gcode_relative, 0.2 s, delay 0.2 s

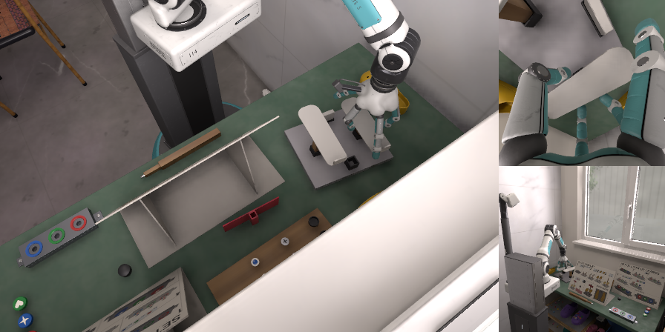R 608 170 87, 0 -2 -100, 37 93 -1, 65, tips 0 -41 147, 104 -33 137, 24 33 147, -23 33 147, -104 -34 136. Camera 800 -388 867, -36 28 -89, 68 73 -5

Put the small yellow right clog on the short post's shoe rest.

G91 G1 X0.0 Y0.0 Z0.0 A0.0 B0.0 C0.0 S76.7
M100 (index) 2.5 -0.9 -2.3
M100 (little) -2.4 -0.5 -2.5
